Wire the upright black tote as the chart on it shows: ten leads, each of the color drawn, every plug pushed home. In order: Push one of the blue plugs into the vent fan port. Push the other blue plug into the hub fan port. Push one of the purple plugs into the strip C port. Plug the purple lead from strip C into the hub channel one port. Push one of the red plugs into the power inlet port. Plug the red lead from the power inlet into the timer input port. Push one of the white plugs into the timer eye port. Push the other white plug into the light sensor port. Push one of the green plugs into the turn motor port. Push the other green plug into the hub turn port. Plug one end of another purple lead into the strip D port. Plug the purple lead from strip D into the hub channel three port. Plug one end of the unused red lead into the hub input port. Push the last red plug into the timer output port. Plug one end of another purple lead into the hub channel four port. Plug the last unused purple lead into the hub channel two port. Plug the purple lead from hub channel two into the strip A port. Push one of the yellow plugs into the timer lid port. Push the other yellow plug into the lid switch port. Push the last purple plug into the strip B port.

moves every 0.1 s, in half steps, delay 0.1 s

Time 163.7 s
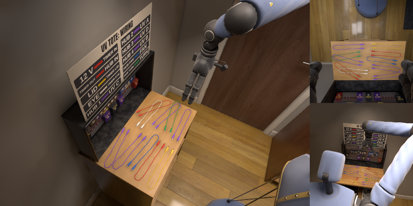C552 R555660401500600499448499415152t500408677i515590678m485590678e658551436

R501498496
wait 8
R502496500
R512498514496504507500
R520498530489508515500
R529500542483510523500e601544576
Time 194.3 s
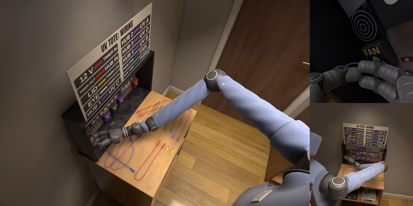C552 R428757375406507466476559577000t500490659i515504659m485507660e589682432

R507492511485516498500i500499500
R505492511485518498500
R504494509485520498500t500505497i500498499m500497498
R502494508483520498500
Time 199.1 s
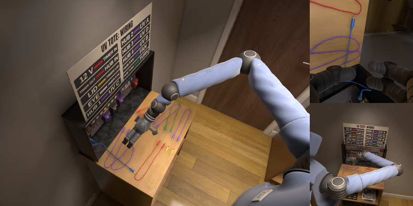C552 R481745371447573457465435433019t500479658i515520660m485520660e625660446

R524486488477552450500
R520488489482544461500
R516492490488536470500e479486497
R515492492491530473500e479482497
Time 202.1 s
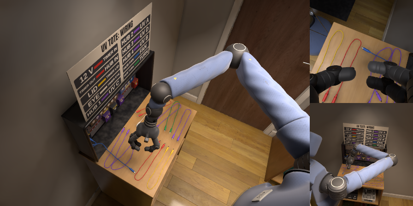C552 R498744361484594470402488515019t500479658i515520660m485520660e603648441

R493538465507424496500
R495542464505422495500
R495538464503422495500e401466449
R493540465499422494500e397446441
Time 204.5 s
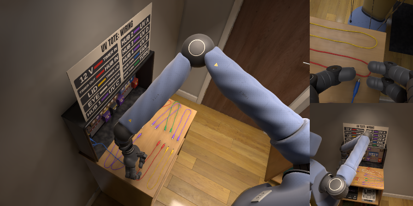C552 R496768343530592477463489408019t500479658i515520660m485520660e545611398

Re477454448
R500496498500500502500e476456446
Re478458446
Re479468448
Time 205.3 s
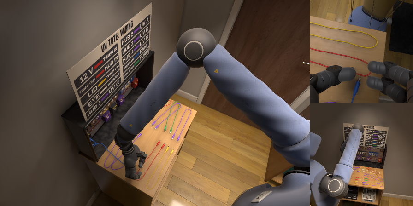C552 R496768343530593477463489408019t500479658i515520660m485520660e537595379

hold
R479490507e503522520
R457486517e507538537
R444512524e499572546
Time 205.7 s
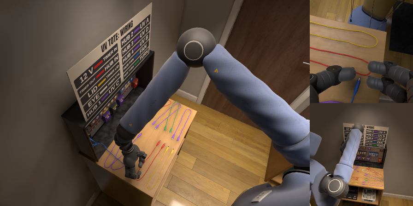C552 R494767344530593477463489408019t500479658i515520660m485520660e538595380

R444546524e488604544
R465556515e488600536
R488546503e494576526
R501524496
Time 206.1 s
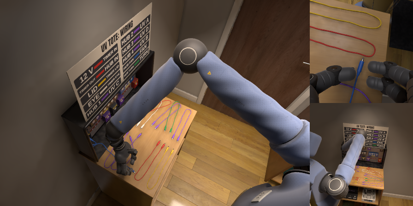C552 R484774349530592476463488408019t500479658i515520660m485520660e537613390

hold
R501498496
hold
hold
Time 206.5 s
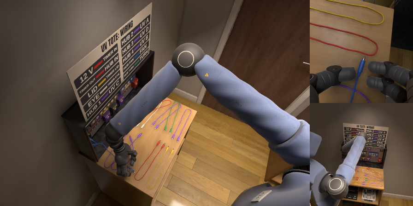C552 R484777349530593477463489408019t500479658i515520660m485520660e537617391

hold
R500498498
R500498498
hold
hold
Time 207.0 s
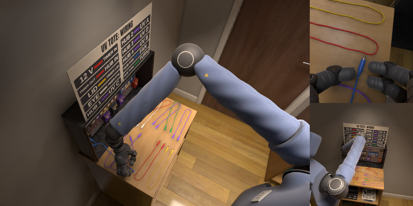C552 R484778349530593477463489408019t500479658i515520660m485520660e537617391

R500500498
R502504500
R502506500499498502500e502520510
R502508500e503526514
R502508500500498500500e500528510
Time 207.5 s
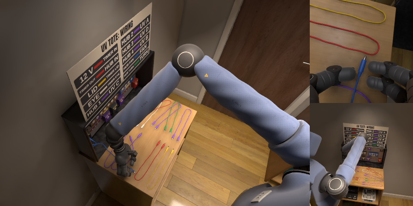C552 R484779349529593476464488408019t500479658i515520660m485520660e537619392

R501508498e500528510
R501508496e500528508
R500508498e503528512
R500508500e503530512
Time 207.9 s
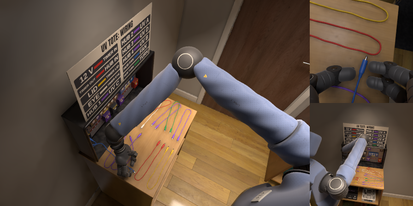C552 R484781349529593477464488407019t500479658i515520660m485520660e538623395

R500508498e503532512
R499510496e500528506
R500498498e498504499
Re494494491
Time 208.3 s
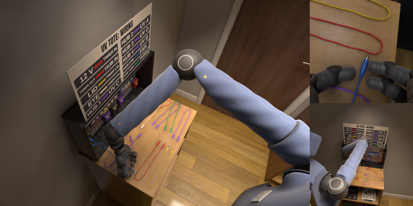C552 R484783349529593476464488407019t500479658i515520660m485520658e539628398

Rm500500501
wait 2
R501498498m500501501
Rt500503500i500497500m500498501
Rt500505500i500495500m500496501
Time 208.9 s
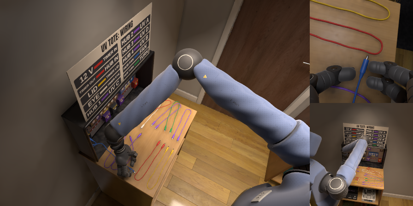C552 R484782350529593477464488407019t500479658i515520660m485520659e539627397

hold
Rt500504500i500495500m500495500
Rt500503500i500495500m500495500
Rt500503500i500495500m500495500
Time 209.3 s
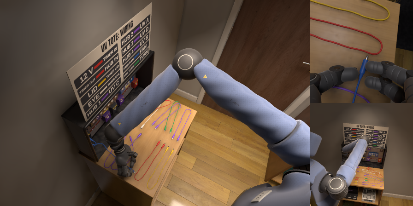C552 R484782349529593477464488407010t500484658i515515660m485516660e539627397

Rt500503500i500501500m500496500
Rt500504500m500496500
Rt500499500m500496501
Rm500496501
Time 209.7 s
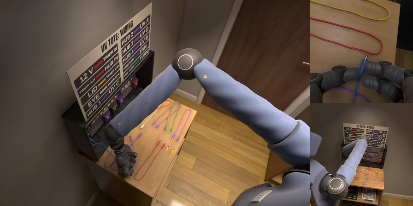C552 R484782350529593477464488407003t500487659i515514660m485511659e539627397

Rt500501499i500499500m500500501
Rt500506497i500496498m500498498
Rt500510495i500493497m500496497
Rt500510494i500492496m500494496
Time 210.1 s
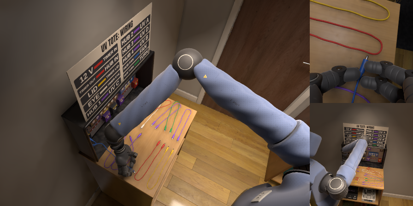C552 R484782350529593477464488407002t500487658i515514659m485509659e539627397

R499498496t500507496i500495498m500495497
Rt500503499i500499501m500497500
Rt500501500i500503503m500499501
R501498498
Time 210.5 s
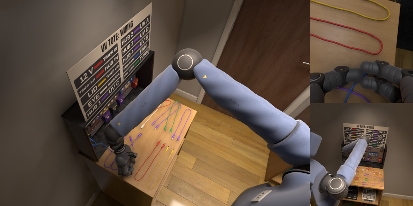C552 R484782349529593477464488407000t500492657i515507657m485508658e539627397

Ri500502501
Rm500498500
hold
hold
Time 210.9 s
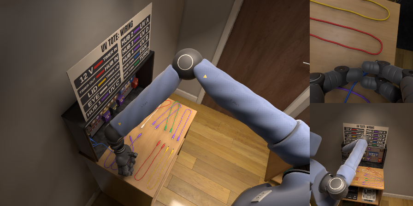C552 R484782349529593477464488407000t500491658i515509659m485508659e539627397

R500492498
R500484498e507510511
R499474496e513512517
R501466498e512500514
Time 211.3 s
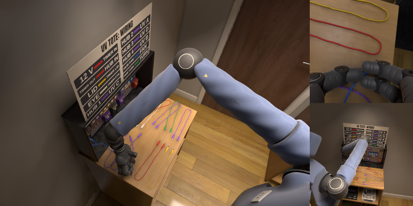C552 R484780349529593477464488407000t500491658i515509659m485508659e540627398

R501456498e510480506
R501452496
R501468496
hold
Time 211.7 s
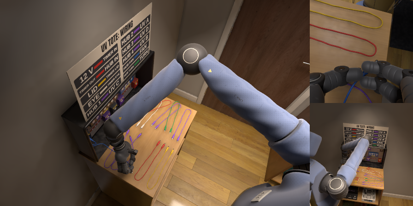C552 R484772349529593477464488407000t500491658i515509659m485508659e543623400

hold
R498498499
hold
hold
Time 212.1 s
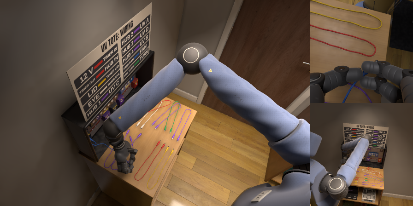C552 R484771350529593477464488407000t500491658i515509659m485508659e543622400

R501478496500496502500
R501456496500488506500
R501444498498470515500
R502446500495450522500e514434490
